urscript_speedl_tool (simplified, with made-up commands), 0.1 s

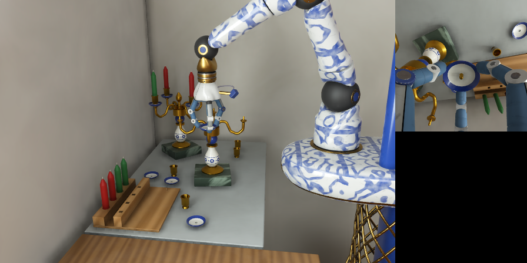R 24 347 1148, 0 100 6, -81 4 -58, 52, tips 0 -33 146, 29 17 146, -30 17 146. Base. Camera 1395, -1 30 95, 100 3 0

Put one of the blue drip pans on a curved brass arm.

speedl(in_tool([0.000, 0.000, 0.000, 0.00, 0.00, 0.00]), a=5)
rq_move(188)
set_thumb([0.000, -0.050, 0.010])
set_index([0.060, 0.040, 0.020])
set_middle([-0.060, 0.040, 0.020])
set_base([0.000, 0.000, 0.00])
